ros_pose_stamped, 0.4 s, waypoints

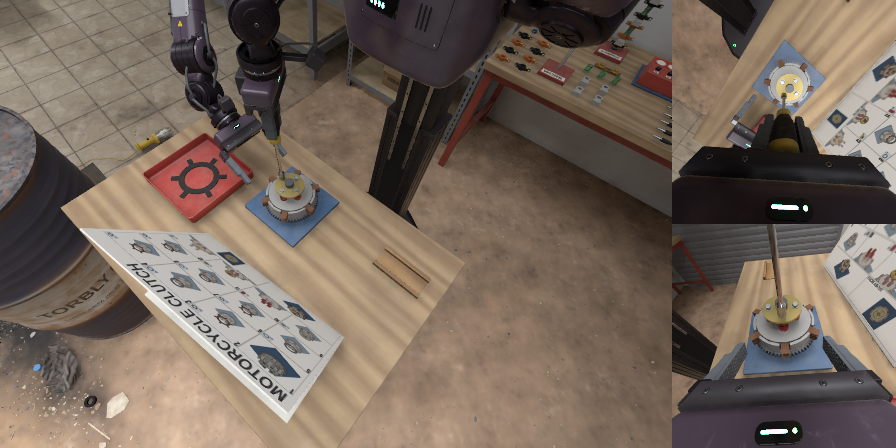R 341 -178 936, 0 84 -54, 100 0 0, 110. L 339 -115 1105, 0 0 -100, 83 55 0, 29. Base. Camera 611 255 1539, -38 -28 -88, -65 76 4
right_pose: {position: {x: 0.3406, y: -0.1785, z: 0.9364}, orientation: {x: -0.621, y: -0.620, z: -0.339, w: 0.339}}
right_gripper: {position: 0.1095}
left_pose: {position: {x: 0.3394, y: -0.1149, z: 1.1052}, orientation: {x: -0.472, y: -0.882, z: -0.001, w: 0.002}}
left_gripper: {position: 0.0291}
base: {forward: 0.0000, left: 0.0000, turn_left: 0.000}

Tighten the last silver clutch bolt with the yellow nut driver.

right_pose: {position: {x: 0.3406, y: -0.1778, z: 0.9367}, orientation: {x: -0.621, y: -0.620, z: -0.339, w: 0.339}}
left_pose: {position: {x: 0.3422, y: -0.1151, z: 1.1052}, orientation: {x: -0.819, y: -0.574, z: 0.000, w: -0.004}}
left_gripper: {position: 0.0002}
base: {forward: -0.0001, left: 0.0004, turn_left: 0.001}
